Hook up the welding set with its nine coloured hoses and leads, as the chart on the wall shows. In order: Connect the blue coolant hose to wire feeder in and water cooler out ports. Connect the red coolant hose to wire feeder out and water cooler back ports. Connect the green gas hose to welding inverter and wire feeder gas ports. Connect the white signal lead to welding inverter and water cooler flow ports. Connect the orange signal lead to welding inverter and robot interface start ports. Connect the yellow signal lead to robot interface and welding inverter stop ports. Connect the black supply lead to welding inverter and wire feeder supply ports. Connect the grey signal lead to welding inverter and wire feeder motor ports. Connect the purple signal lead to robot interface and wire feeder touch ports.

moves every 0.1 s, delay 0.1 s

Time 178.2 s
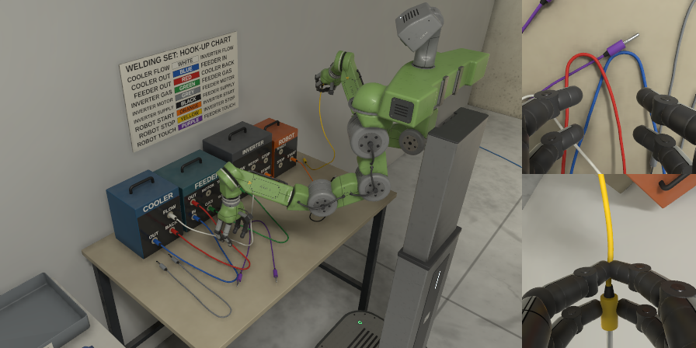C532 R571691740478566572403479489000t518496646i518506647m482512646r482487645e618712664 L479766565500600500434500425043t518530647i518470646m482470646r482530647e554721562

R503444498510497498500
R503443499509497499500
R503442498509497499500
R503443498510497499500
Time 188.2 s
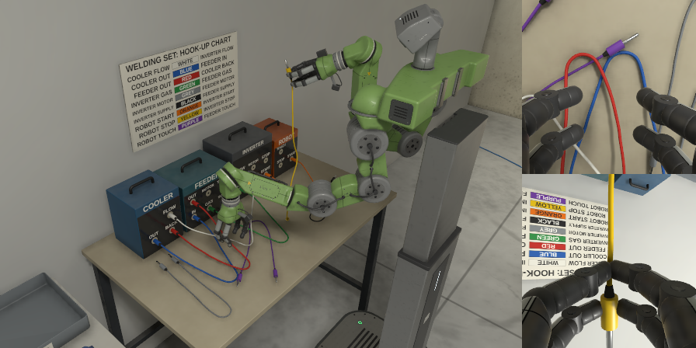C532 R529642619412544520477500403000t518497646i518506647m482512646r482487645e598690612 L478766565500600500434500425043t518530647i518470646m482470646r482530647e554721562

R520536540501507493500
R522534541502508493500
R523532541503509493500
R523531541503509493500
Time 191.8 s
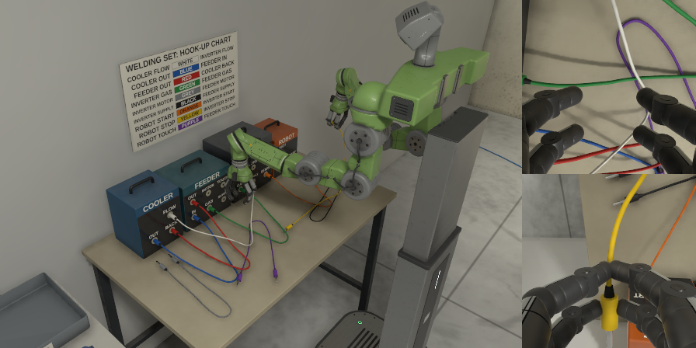C532 R588736729494597523433513427000t518497646i518506647m482512646r482487645e630715661 L484766627500600500589500455043t518530647i518470646m482470646r482530647e548706584

L541502510500505500500
L551504512500506500500
L556505513500507500500
Re499499501 L556504513500507499500e529512491
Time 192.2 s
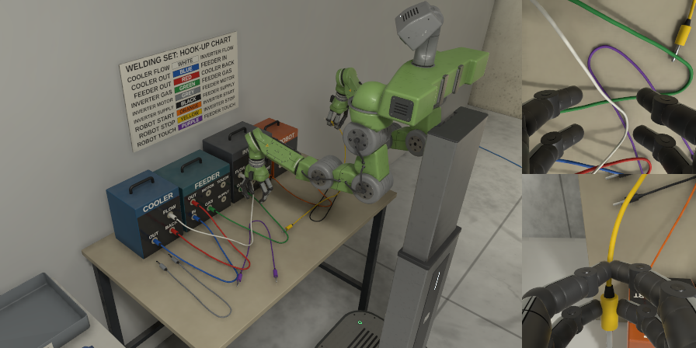C532 R588736729494597523433513427000t518497646i518506647m482512646r482487645e630715661 L502768632500600500586500448043t518530647i518470646m482470646r482530647e559708581

L555505513500507499500
L555506514500507499500
L554509514500507499500
L551516512500507499500
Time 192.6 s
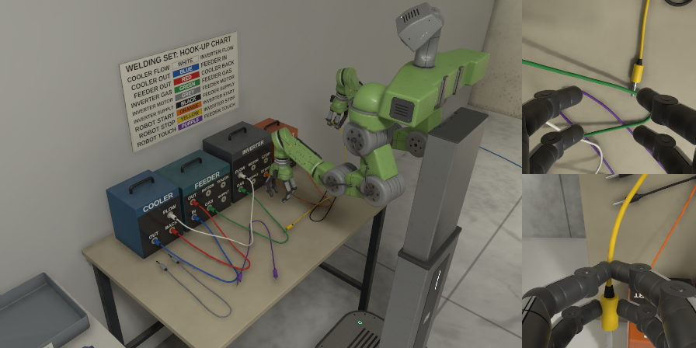C532 R589736729494597523433513427000t518497646i518506647m482512646r482487645e630715661 L526770637499600500580501439043t518530647i518470646m482470646r482530647e571712576

L539530509500505499500
L526542505500503499500
L514540503500502499500
L507529501
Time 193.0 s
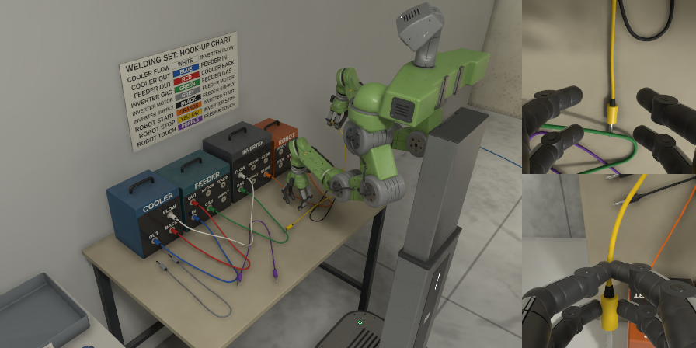C532 R589736729494597523433513427000t518497646i518506647m482512646r482487645e630715661 L541784641499600499575500434043t518530647i518470646m482470646r482530647e577716573

L503515500
hold
R501499498
L501499498501500500500
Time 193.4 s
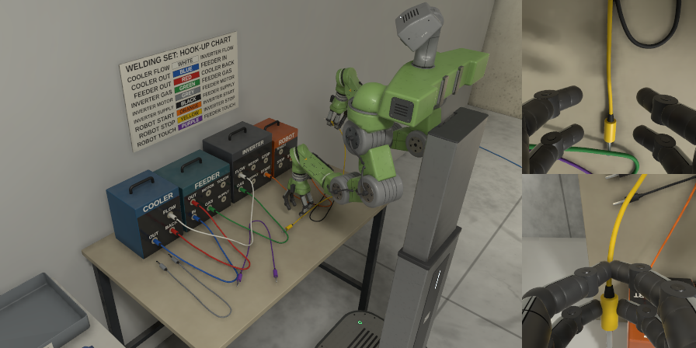C532 R588736729494597523433513427000t518497646i518506647m482512646r482487645e630715661 L542790641500600499575499434043t518530647i518470646m482470646r482530647e577719573

L500500499
hold
L499501498t500497500i500503500m500502500r500497500
L495508491501501499500t500495500i500505500m500505500r500495500
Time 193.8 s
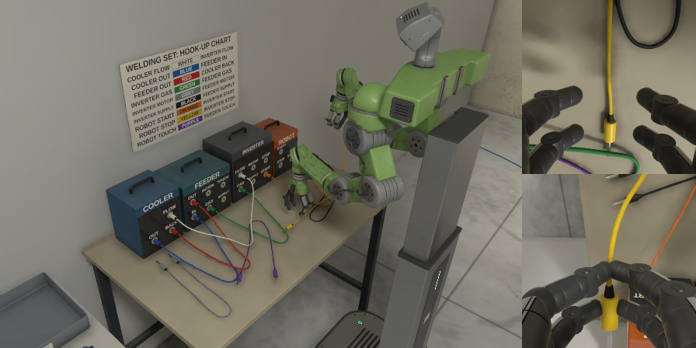C532 R589736729494597523433513427000t518497646i518506647m482512646r482487645e630715661 L542790641500600500575500434043t518530647i518470646m482470646r482530647e577719573

L490517485502501499500t500495500r500495500
L488524482502501499500t500495500i500505500m500504500r500495500
L489527483502502499500t500496500i500504500m500504500r500496500
L494526489t500493498i500510497m500510497r500490497
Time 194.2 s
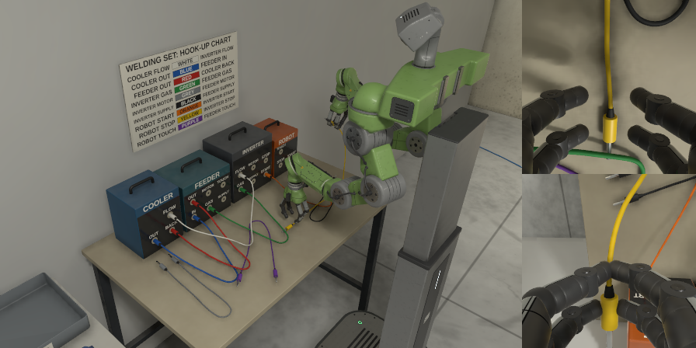C532 R589736729494597523433513427000t518497646i518506647m482512646r482487645e630715661 L538798635502600502574500432032t518524647i518476646m482475646r482524647e577722571

L498521496t500498500i500502500m500501500r500498500
L500511499t500496500i500504500m500503500r500496500
Li500502502m500501502r500498502
Lt500496501i500503501
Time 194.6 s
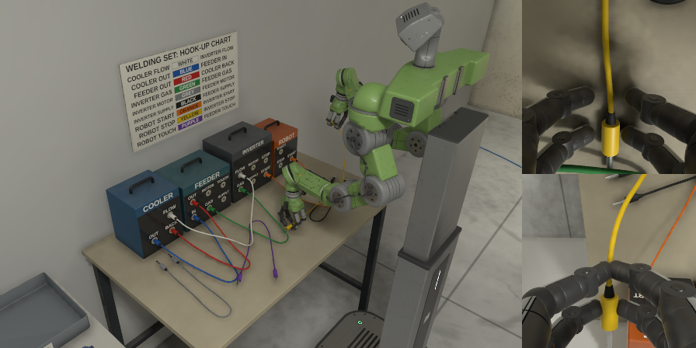C532 R588736729494597523433513427000t518497646i518506647m482512646r482487645e630715661 L536805634502600502573500432022t518519646i518481646m482480645r482519645e577724570

Lt500496500i500504500m500503501r500497501
Lt500495500i500505500m500504500r500495500
Lt500495500i500505500m500505500r500495500
Lt500495500i500505500m500505500r500495500
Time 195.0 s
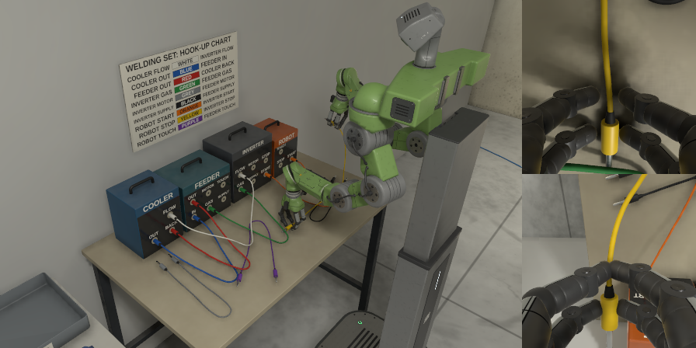C532 R589736729494597523433513427000t518497646i518506647m482512646r482487645e630715661 L536804634502600502573500432012t518514646i518485647m482483646r482517646e577724570

Lt500495500i500505500m500504500r500496500
Lt500495500i500505500m500504500r500501500
Lt500495500i500505500m500499500
Lt500495500i500506500m500499500
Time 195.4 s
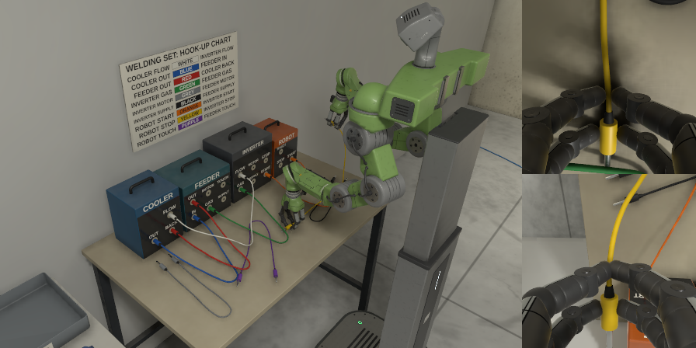C532 R589736729494597523433513427000t518497646i518506647m482512646r482487645e630715661 L536804634501600502573501432003t518508647i518490647m482485647r482515646e577724570

Lt500494499i500507499
Lt500497499i500505498m500502500r500498500
Lt500485493i500521490m500519493r500482493
Lt500475485i500534478m500533482r500468483
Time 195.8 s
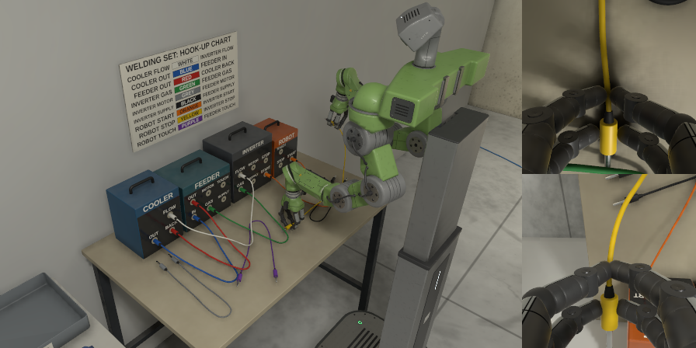C532 R589736729494597523433513427000t518497646i518506647m482512646r482487645e630715661 L536804634502600503573501432001t518507648i518490648m482485646r482515646e577724570

L502502498t500470480i500542470m500539475r500462475
L502494498498500500500r500462476
R500500497 L504485496497500501500
R499505490498500499500 L510480492498500502500r500463477
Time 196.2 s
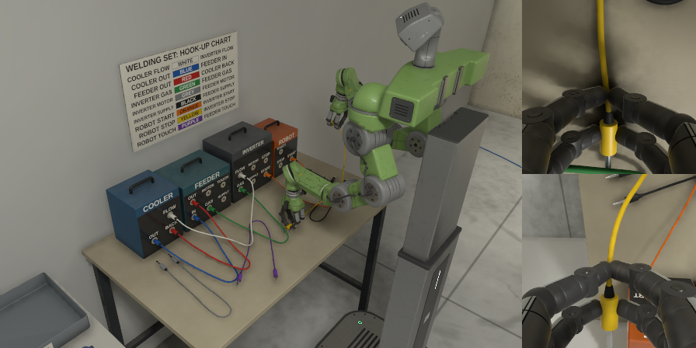C532 R588736729494597523433513427000t518497646i518506647m482512646r482487645e630715661 L536803634502600502573500432000t518506647i518491647m482487646r482512645e577724570

R497511481495501499500e503498491 L515481486
R495518471493501498500e505495486 L511473489e509502487
R493522464491500498500e507494483 L502463495500502500500
R492525461490499498500e506496484 L492459498499508500500
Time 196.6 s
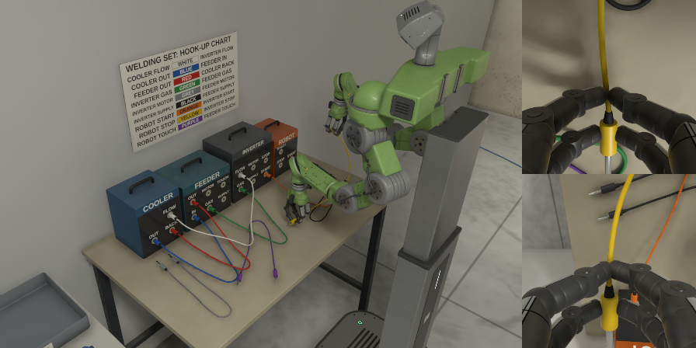C532 R587742719497599515433509426000t518497646i518506647m482512646r482487645e632714657 L541792630500600501573501432000t518506647i518491647m482487646r482512645e581722565

R492523464490500498500e505498487 L484457501499515500500
R494521471492500498500 L479460500499521499500
R496514479494500499500 L475461499500526499500
R498507488 L473465495500531500500
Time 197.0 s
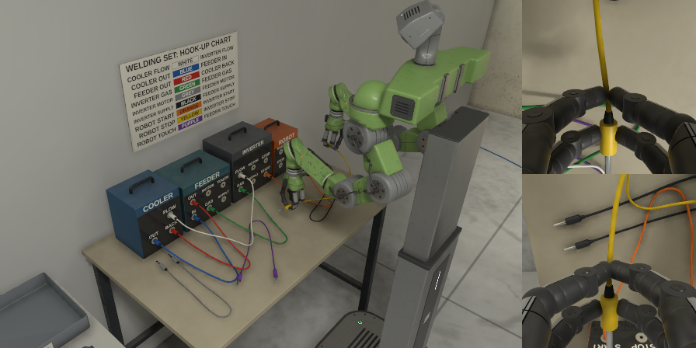C532 R583752705499600502433501425000t518497646i518506647m482512646r482487645e634714651 L533775630500600500554500416000t518506647i518491647m482487646r482512645e579718567

L474469492500534500500
L475475490499535500500t500471481e487499509
L476480488499536501500
L477483488500536500500
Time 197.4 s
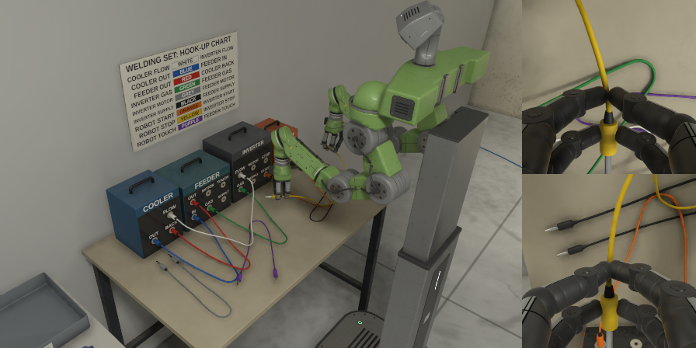C532 R583753703499600500433500425000t518497646i518506647m482512646r482487645e634715650 L522763626500600500506500400000t518506647i518491647m482487646r482512645e574715571

L478484488500535500500
L478485487500535500500
R501499499 L479485488500534501500
L483487490500528501500
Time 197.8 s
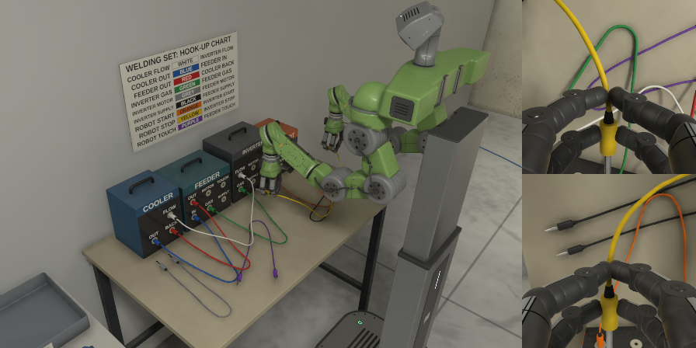C532 R583753703499600500433500425000t518497646i518506647m482512646r482487645e634715650 L512756622501600501455501411000t518506647i518491647m482487646r482512645e569715573

L488491492499520501500
L494496496499511500500
L499498499
hold
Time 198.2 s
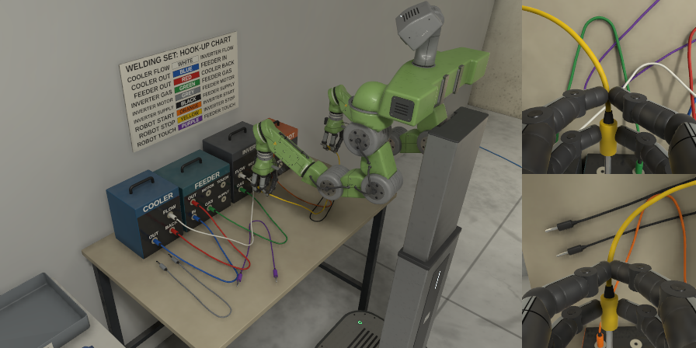C532 R583753703499600500433500425000t518497646i518506647m482512646r482487645e634715650 L507753619500600500433500426000t519506647i518491647m482487646r482512645e565714575

hold
hold
hold
L501500498
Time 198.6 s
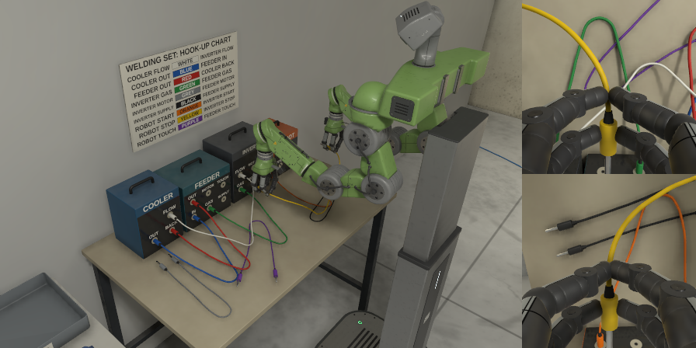C532 R583753703499600500433500425000t518497646i518506647m482512646r482487645e634715650 L507753619500600500433500425000t519506647i518491647m482487646r482512645e565714575

R501499498 L502500498
hold
hold
hold
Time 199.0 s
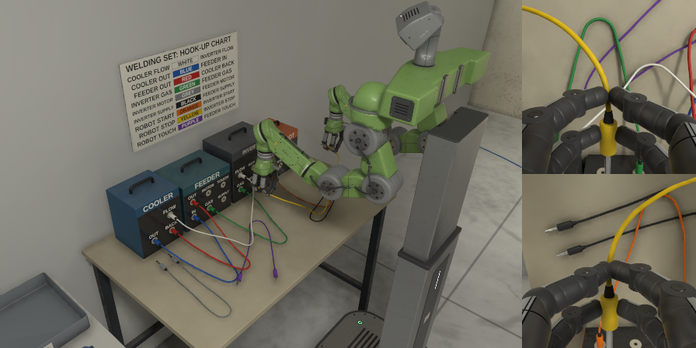C532 R583753703499600500433500425000t518497646i518506647m482512646r482487645e634715650 L508753619500600500434500425000t519506647i518491647m482487646r482512645e566714574

hold
hold
hold
hold
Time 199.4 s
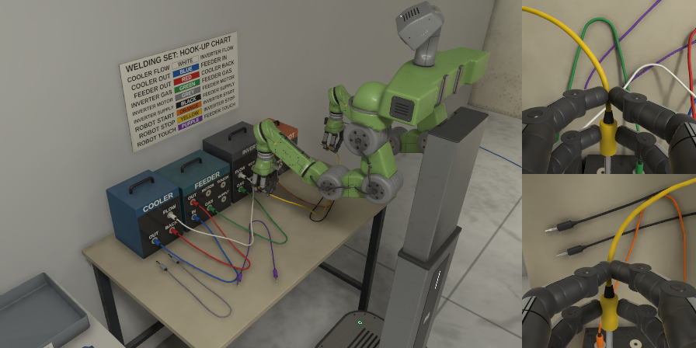C532 R583753703499600500433500425000t518497646i518506647m482512646r482487645e634715650 L508753619500600500434500425000t518506647i518491647m482487646r482512645e566714574

hold
hold
hold
hold
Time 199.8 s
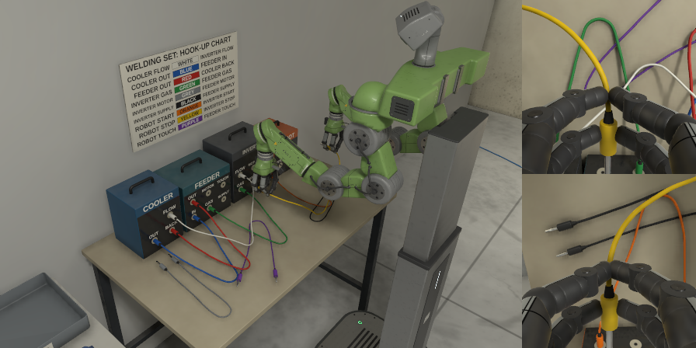C532 R583753703499600500433500425000t518497646i518506647m482512646r482487645e634715650 L508753619500600500434500425000t518506647i518491647m482487646r482512645e566714574

hold
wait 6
B501500500
B503500500
B504501500
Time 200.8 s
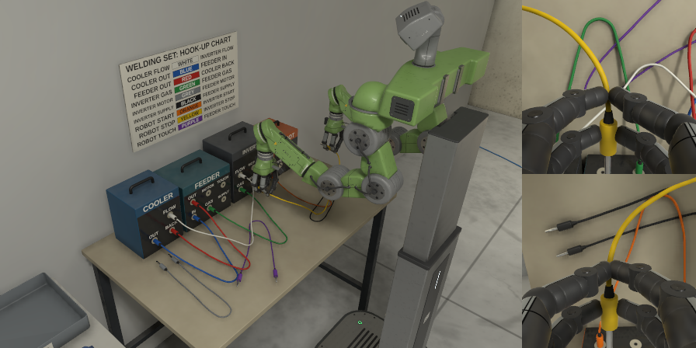C532 R583753703499600500433500425000t518497646i518506647m482512646r482487645e634715650 L507753619500600500434500425000t518506647i518491647m482487646r482512645e566714574

B505501500
B506501500
B507501500
B508501500
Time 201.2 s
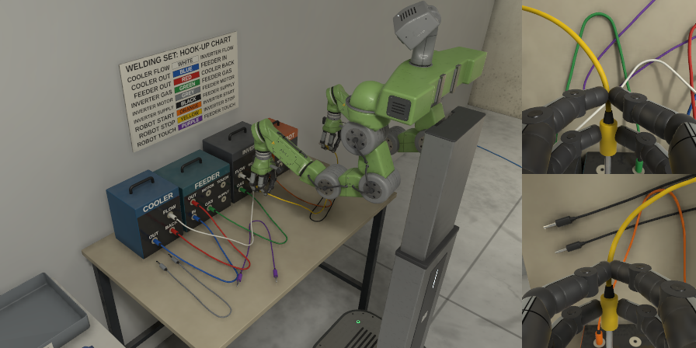C532 R581753704499600500433500425000t518497646i518506647m482512646r482487645e632715651 L505753620500600500434500425000t518506647i518491647m482487646r482512645e564714576

B509501500
B509502500
B509502500
B510501500
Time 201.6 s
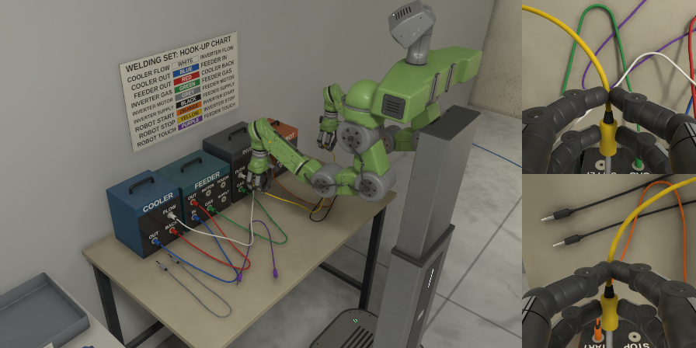C532 R577753706499600500433500425000t518497646i518506647m482512646r482487645e629715653 L502753622500600500434500425000t518506647i518491647m482487646r482512645e561714578

B511501500
B511502500
R501500500 B510502499
B510502499
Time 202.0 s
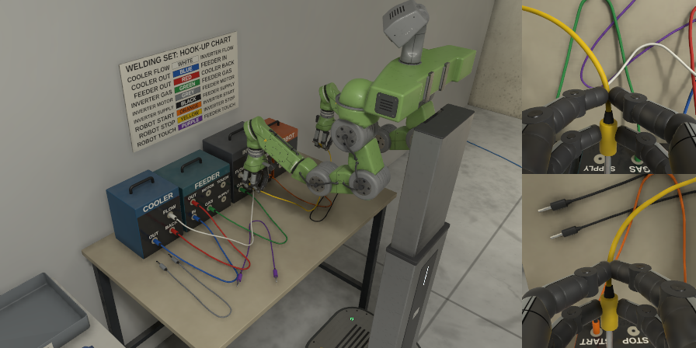C532 R573753709499600500433500425000t518497646i518506647m482512646r482487645e625715656 L498753625500600500434500425000t518507647i518491647m482487646r482512645e557714580

B510501500
B510501500
L501499499 B509501500
B508502500
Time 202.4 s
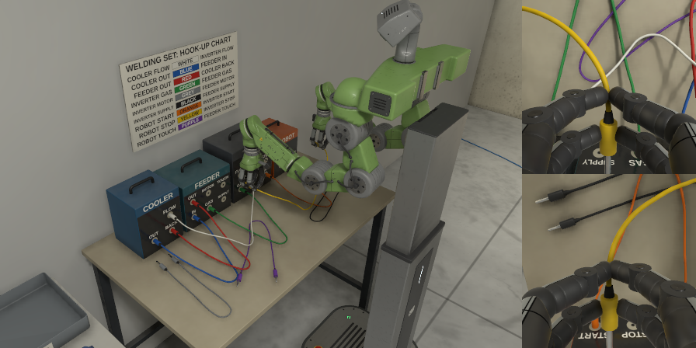C532 R570753711499600500433500426000t518497646i518506647m482512646r482487645e622715658 L495753627500600500433500425000t518507647i518491647m482487646r482512645e553714582

B508501500
B507501500
B505501500
B504501500
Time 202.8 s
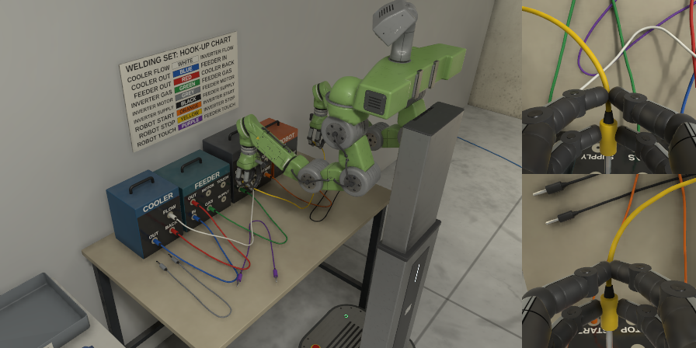C532 R567753713499600500433500426000t518497646i518506647m482512646r482487645e619715660 L492753629500600500433500425000t518507647i518491647m482487646r482512645e550714584

B504501500
hold
hold
B505500500
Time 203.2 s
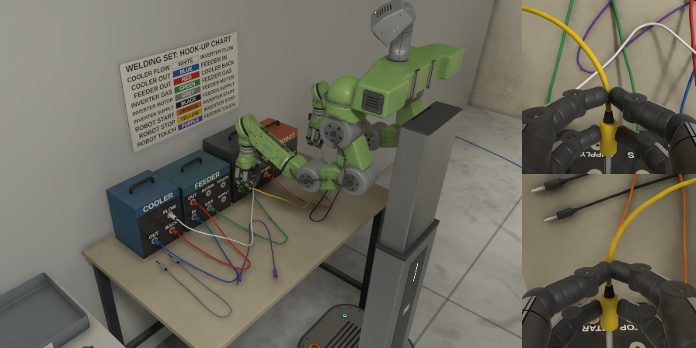C532 R566753714499600500433500426000t518497646i518506647m482512646r482487645e617715661 L491753630500600500433500425000t518507647i518491647m482487646r482512645e549714585

B513502500
B518503500
B514502500
hold
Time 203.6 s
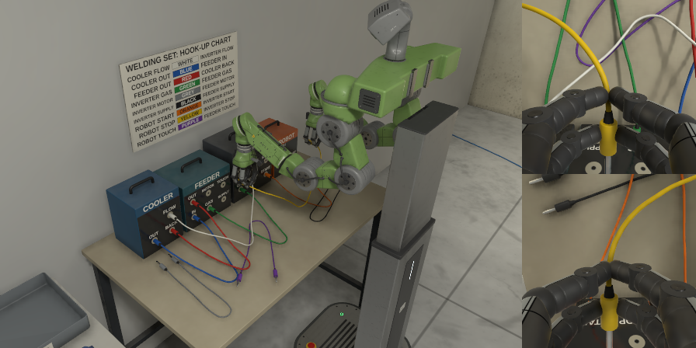C532 R562753716499600500433500426000t518497646i518506647m482512646r482487645e614715663 L487752632500600500433500425000t518507647i518491647m482487646r482512645e545714588

hold
hold
hold
hold
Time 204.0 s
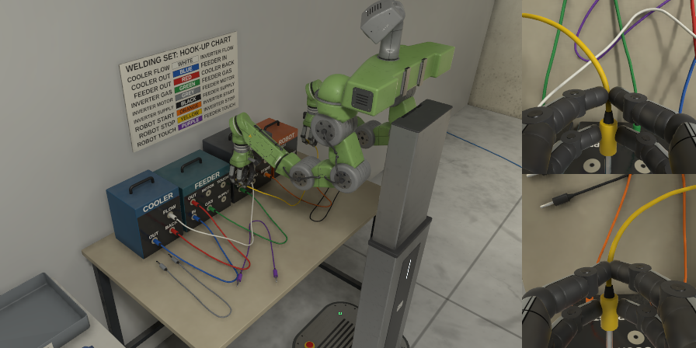C532 R561752717499600500433500426000t518497646i518506647m482512646r482487645e613715664 L486753633500600500433500425000t518507647i518491647m482487646r482512645e544714588

hold
hold
hold
hold
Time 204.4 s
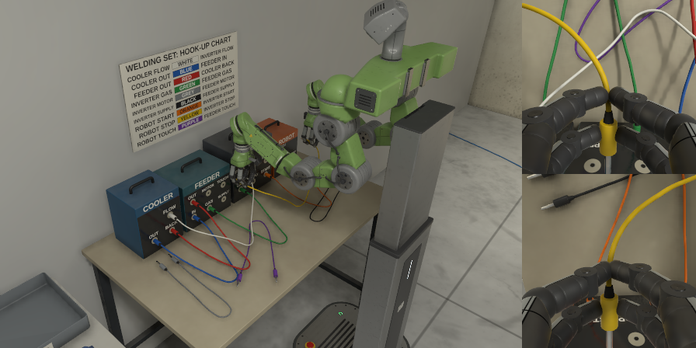C532 R561753717499600500433500426000t518497646i518506647m482512646r482487645e612715664 L486753633500600500433500425000t518507647i518491647m482487646r482512645e544714588

R503498498500500500500
hold
hold
hold
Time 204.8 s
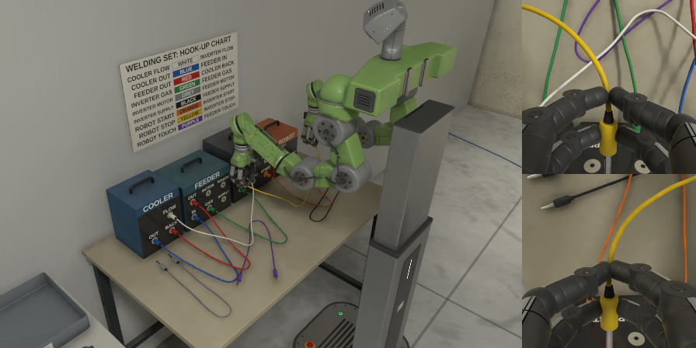C532 R562753717499600500433500426000t518497646i518506647m482512646r482487645e612715664 L486753633500600500433500425000t518507647i518491647m482487646r482512645e544714588

hold
hold
hold
hold
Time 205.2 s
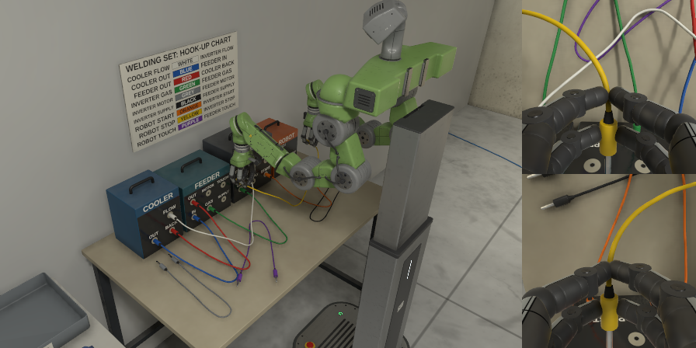C532 R561753717500600500433500426000t518497646i518506647m482512646r482487645e612715664 L486753633500600500433500425000t518507647i518491647m482487646r482512645e544714588

hold
hold
hold
hold
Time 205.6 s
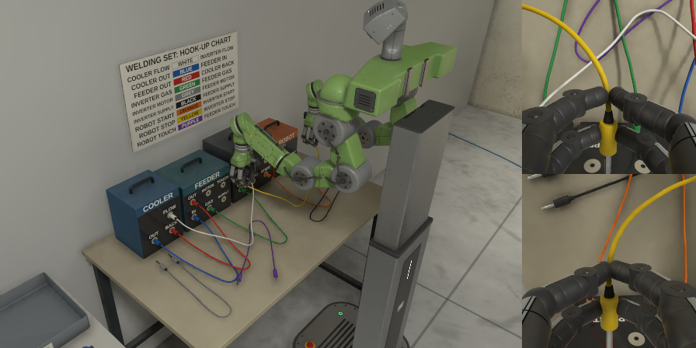C532 R561753717499600500433500426000t518497646i518506647m482512646r482487645e612715664 L486753633500600500433500425000t518507647i518491647m482487646r482512645e544714588

hold
hold
hold
hold
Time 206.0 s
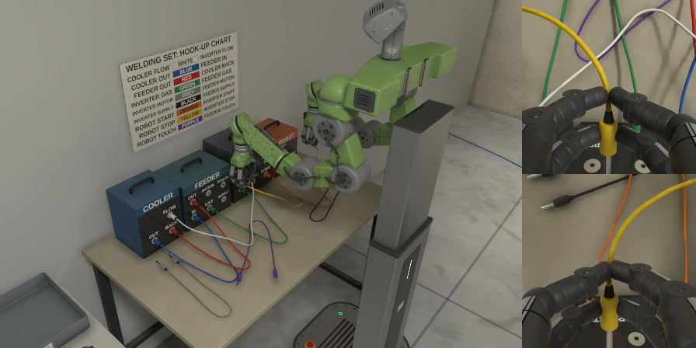C532 R561753717500600500433500426000t518497646i518506647m482512646r482487645e612715664 L486753633500600500433500425000t518507647i518491647m482487646r482512645e544714588

hold
R497512498e500504499 L507502510
R493526496e499512498 L514506521e503496505
R489540495e499509499 L522510533e504498509
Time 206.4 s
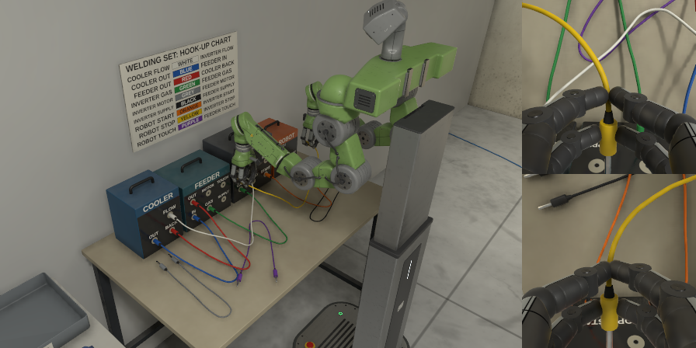C532 R560757716500600500433500426000t518497646i518506647m482512646r482487645e612715664 L488754636500600500433500425000t518507647i518491647m482487646r482512645e544714589

R486550494 L528511542
R485556493 L531513546
R485555494 L531514546
R483550496 L530513546
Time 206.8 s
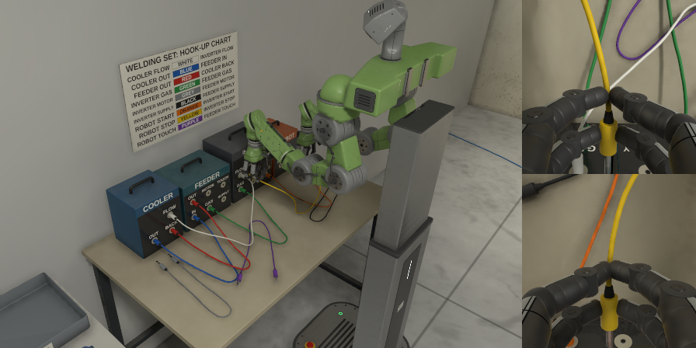C532 R554778714501600499433500426000t518497646i518506647m482512646r482487645e611722663 L500759654500600499433499425000t518507647i518491647m482487646r482512645e546714594

R481541500501499501500 L530513545
R481525506 L530513545
R483510510 L529512544
R489502508 L524509535
